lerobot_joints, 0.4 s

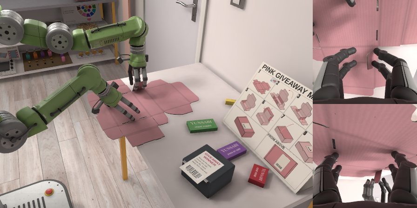R joints -22 -24 44 85 155 85 65, 515 -23 766, 52 21 -83, -37 93 0, 126, tips 18 -71 147, 18 71 146, -18 71 146, -18 -71 146. L joints -9 38 20 40 53 -127 -40, 629 73 798, -7 -12 -99, 10 99 -13, 40, tips 18 28 147, 18 -29 147, -18 -29 147, -18 26 146. Torso joints 639. Base. Camera 203 -890 1434, 39 72 -58, 88 -47 2
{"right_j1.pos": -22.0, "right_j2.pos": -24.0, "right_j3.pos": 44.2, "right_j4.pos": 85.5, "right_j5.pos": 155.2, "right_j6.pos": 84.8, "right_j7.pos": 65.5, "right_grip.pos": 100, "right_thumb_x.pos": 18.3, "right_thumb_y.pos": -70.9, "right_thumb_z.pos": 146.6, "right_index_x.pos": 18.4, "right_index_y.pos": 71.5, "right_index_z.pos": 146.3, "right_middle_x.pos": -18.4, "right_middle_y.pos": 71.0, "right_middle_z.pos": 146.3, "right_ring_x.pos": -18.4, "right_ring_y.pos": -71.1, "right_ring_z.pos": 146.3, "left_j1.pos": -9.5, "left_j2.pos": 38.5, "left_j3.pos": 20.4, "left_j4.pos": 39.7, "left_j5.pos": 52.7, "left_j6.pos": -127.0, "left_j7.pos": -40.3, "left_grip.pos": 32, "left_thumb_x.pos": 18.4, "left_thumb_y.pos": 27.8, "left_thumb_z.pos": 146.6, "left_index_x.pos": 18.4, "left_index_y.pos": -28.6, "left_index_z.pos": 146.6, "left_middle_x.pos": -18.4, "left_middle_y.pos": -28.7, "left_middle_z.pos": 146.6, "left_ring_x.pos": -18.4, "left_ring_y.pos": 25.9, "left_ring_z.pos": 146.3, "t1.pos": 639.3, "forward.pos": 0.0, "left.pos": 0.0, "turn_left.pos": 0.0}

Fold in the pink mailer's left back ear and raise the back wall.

{"right_j1.pos": -20.6, "right_j2.pos": -24.0, "right_j3.pos": 43.4, "right_j4.pos": 85.3, "right_j5.pos": 158.1, "right_j6.pos": 83.8, "right_j7.pos": 65.0, "right_grip.pos": 96, "right_thumb_x.pos": 19.2, "right_thumb_y.pos": -67.7, "right_thumb_z.pos": 147.7, "right_index_x.pos": 18.4, "right_index_y.pos": 68.9, "right_index_z.pos": 147.0, "right_middle_x.pos": -18.4, "right_middle_y.pos": 71.7, "right_middle_z.pos": 146.9, "right_ring_x.pos": -18.4, "right_ring_y.pos": -71.7, "right_ring_z.pos": 146.9, "left_j1.pos": -5.8, "left_j2.pos": 45.2, "left_j3.pos": 16.6, "left_j4.pos": 33.3, "left_j5.pos": 53.2, "left_j6.pos": -127.2, "left_j7.pos": -40.5, "left_grip.pos": 17, "left_thumb_x.pos": 18.4, "left_thumb_y.pos": 18.8, "left_thumb_z.pos": 145.6, "left_index_x.pos": 18.4, "left_index_y.pos": -18.3, "left_index_z.pos": 145.6, "left_middle_x.pos": -18.4, "left_middle_y.pos": -18.3, "left_middle_z.pos": 145.6, "left_ring_x.pos": -18.4, "left_ring_y.pos": 15.9, "left_ring_z.pos": 145.8, "t1.pos": 638.8, "forward.pos": -0.2, "left.pos": 0.0, "turn_left.pos": 0.0}
